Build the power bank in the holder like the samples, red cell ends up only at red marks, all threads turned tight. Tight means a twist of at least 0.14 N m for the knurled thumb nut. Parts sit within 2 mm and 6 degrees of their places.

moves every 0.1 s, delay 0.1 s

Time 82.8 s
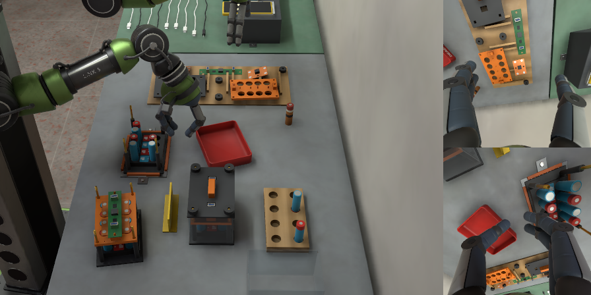C544 R477727496494600499404494528022t500480646i512519646m488519646e384681469 L512710584500600500527500596126t500575645i512426647m488426647e424679574

R576498472
R574498466501503499500
R571498460
R567499454501503499500
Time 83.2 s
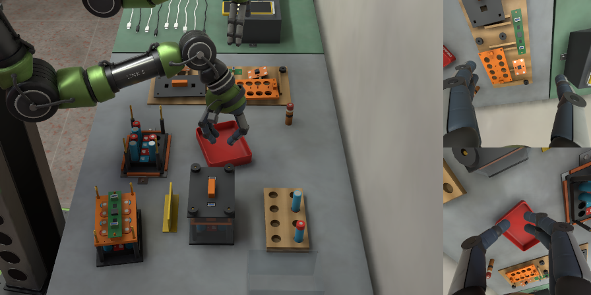C544 R498727490493600500405493530022t500480646i512519646m488519646e404678473 L512710584500600500527500596126t500575645i512426647m488426647e424679574

R564499449
R559499446501503499500
R553498445
R545498448500502499500
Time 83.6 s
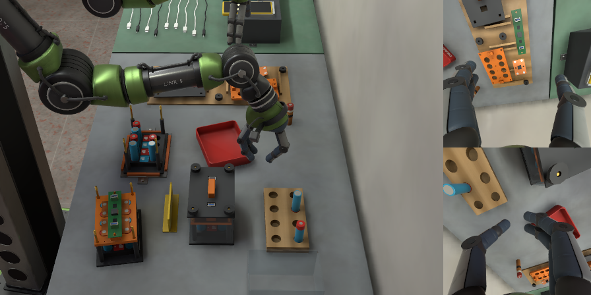C544 R522727473493600501406493533022t500480646i512519646m488519646e423672471 L512710584500600500527500596126t500575645i512426647m488426647e424679574

R538498453500502499500
R530498461
R523499470
R514499480
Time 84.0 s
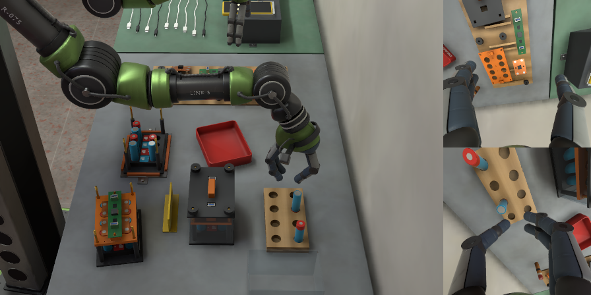C544 R536727458493600502407493535022t500480646i512519646m488519646e436664466 L512710584500600500527500596126t500575645i512426647m488426647e424679574

hold
hold
hold
hold
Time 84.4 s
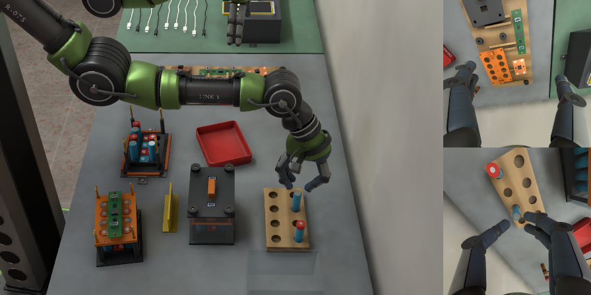C544 R540727453494600502407493535022t500480646i512519646m488519646e440661464 L512710584500600500527500596126t500575645i512426647m488426647e424679574

hold
hold
R500508499
R500517498501501501500
R499521498
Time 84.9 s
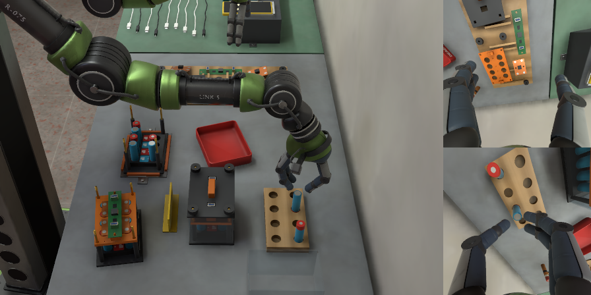C544 R540728453494600502407494535022t500480646i512519646m488519646e440661464 L512710584500600500527500596126t500575645i512426647m488426647e424679574

R499519499t500504500i500497500m500496500
R498513500t500505500i500496500
Rt500505500i500496500m500496500
R499502500t500505500i500496500m500495500
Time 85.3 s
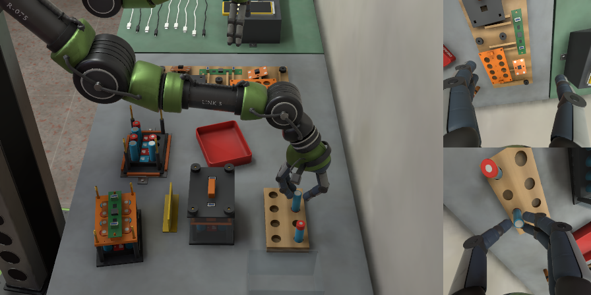C544 R540734453493600503407492536016t500483646i512517646m488516646e443659463 L512710584500600500527500596126t500575645i512426647m488426647e424679574

Rt500505500i500496500m500495500
Rt500505500i500496500
Rt500501500i500501500m500499500
Rt500505497i500497498m500496498
Rt500510495i500493497m500492496
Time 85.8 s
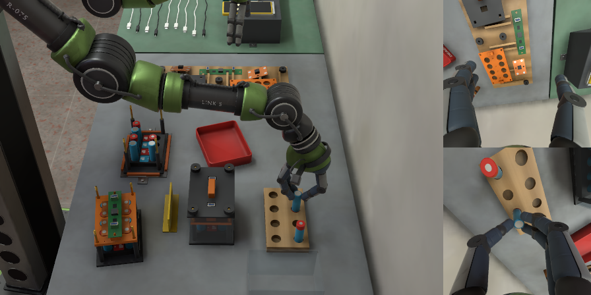C544 R540735453493600503407492536010t500486646i512514647m488514647e443659463 L512710584500600500527500596126t500575645i512426647m488426647e424679574

Rt500513493i500490496m500489495
Rt500512495
hold
hold
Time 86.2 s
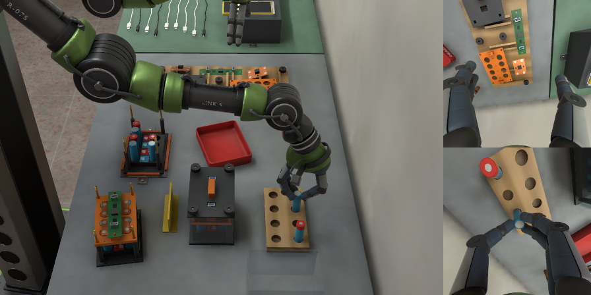C544 R540735453493600503407492536008t500488644i512513646m488513646e443659463 L512710584500600500527500596126t500575645i512426647m488426647e424679574

hold
R499497500
R499489500
R497481502
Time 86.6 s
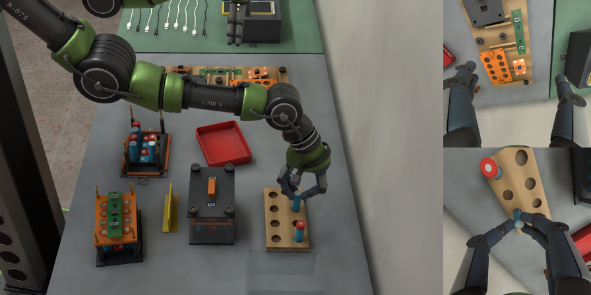C544 R540734453493600503407492536008t500488645i512513646m488513646e443659463 L512710584500600500527500596126t500575645i512426647m488426647e424679574

R488476510500499500500
R477476520500498500500
R463480533500497500500
R452484543500496500500
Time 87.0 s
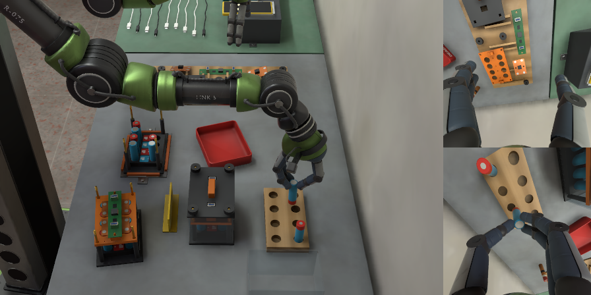C544 R536728456493600503407493535008t500488645i512513646m488513646e439662465 L512710584500600500527500596126t500575645i512426647m488426647e424679574

R443487549500496501500
R437489552500495501500
R434490552500495501500
R431490550500495501500
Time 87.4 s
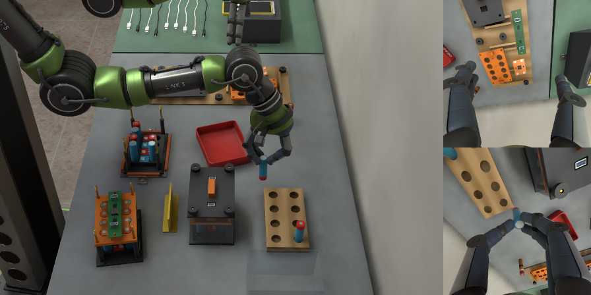C544 R519724472493600502405493531008t500488645i512513646m488513646e422672470 L512710584500600500527500596126t500575645i512426647m488426647e424679574

R429490547500495501500
R427490545501495501500
R426490542501495501500
R425490539501495501500
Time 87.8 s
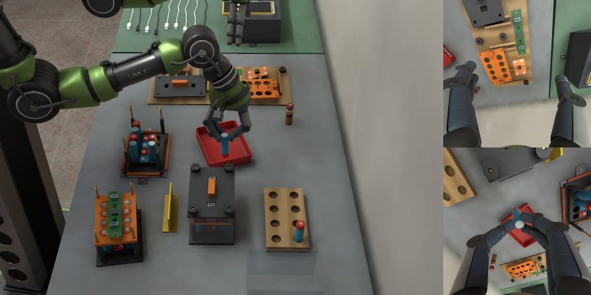C544 R500721485493600502404493526008t500488645i512513646m488513646e404679472 L512710584500600500527500596126t500575645i512426647m488426647e424679574

R425490536500495501500
R427490532500495501500
R433491528501495501500
R440493523501496501500
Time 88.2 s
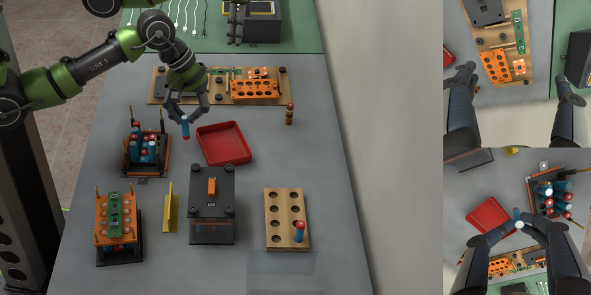C544 R475718499493600501402493520008t500488645i512513646m488513646e386681470 L512710584500600500527500596126t500575645i512426647m488426647e424679574

R451494519501497502500
R462496514500498501500
R476497509
R487498505500499501500
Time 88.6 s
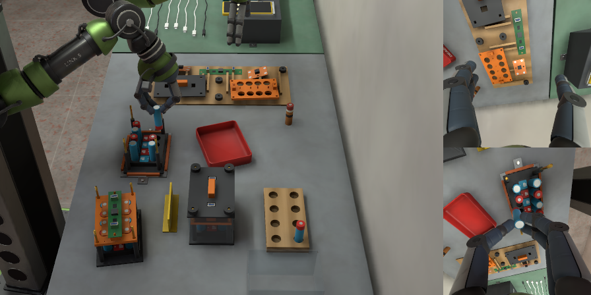C544 R460716505492600501402492517008t500488645i512513646m488513646e376681464 L512710584500600500527500596126t500575645i512426647m488426647e424679574

hold
hold
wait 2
Rt500510496m500489496
hold
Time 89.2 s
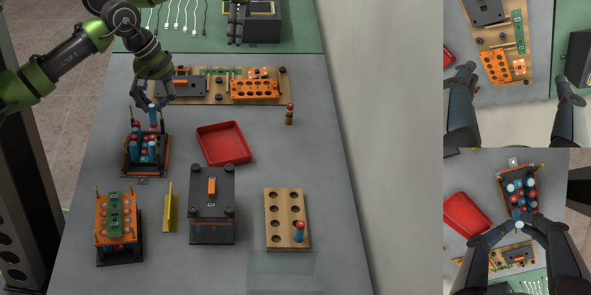C544 R458716506491600501402491516008t500488645i512513646m488513646e375681463 L512710584500600500527500596126t500575645i512426647m488426647e424679574

hold
R498509499
R498519499
R498528499
R498532499
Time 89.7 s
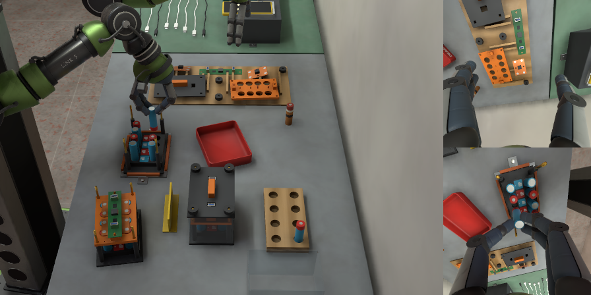C544 R457719506491600501402491516008t500488645i512513646m488513646e374681463 L512710584500600500527500596126t500575645i512426647m488426647e424679574

R498530500
R499525500
R499518500
R499513500
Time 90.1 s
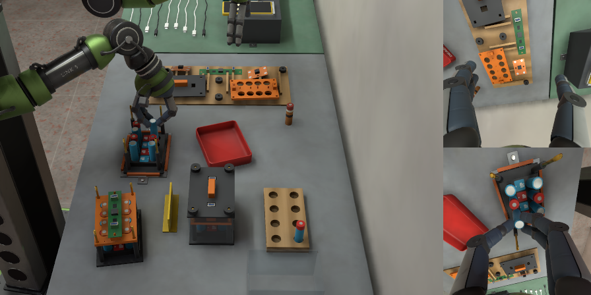C544 R457727506491600501402491516008t500488645i512513646m488513646e373681462 L512710584500600500527500596126t500575645i512426647m488426647e424679574

R499509500
R499507500
R499506500
hold
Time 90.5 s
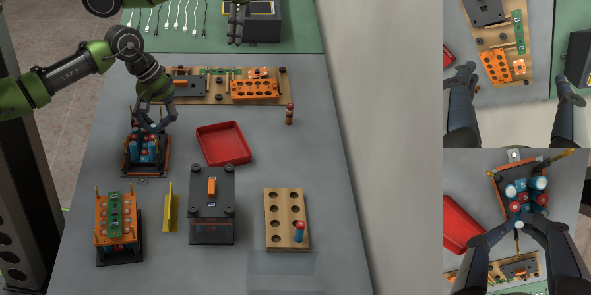C544 R457731506491600501402491516008t500488645i512513646m488513646e372681462 L512710584500600500527500596126t500575645i512426647m488426647e424679574

R499503500
hold
hold
hold
